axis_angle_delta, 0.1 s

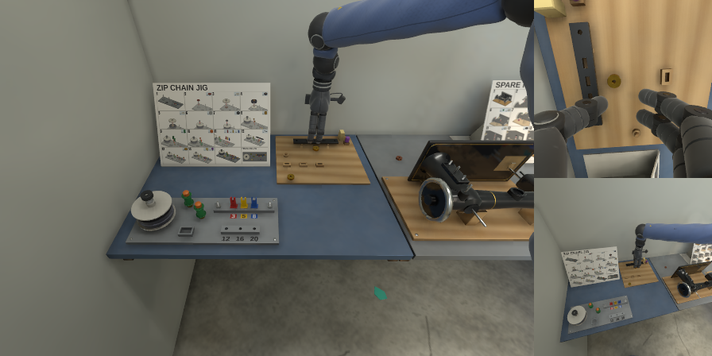R 905 -262 94, -2 1 -100, -97 22 2, 39, tips 0 -32 177, 15 30 178, -15 30 178. Base. Head -5 43. Camera 140 -12 595, 73 -6 -68, -9 -100 0

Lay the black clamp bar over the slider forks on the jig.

position: 3.1 -3.7 -2.3; rotation: -0.12 -0.21 0.97 4.1; gripper: 3.9; thumb: 0.0 0.0 0.0; index: 0.0 0.0 0.0; middle: 0.0 -0.1 -0.1
base: 0.0 0.0 0.0
head: 0.0 0.1
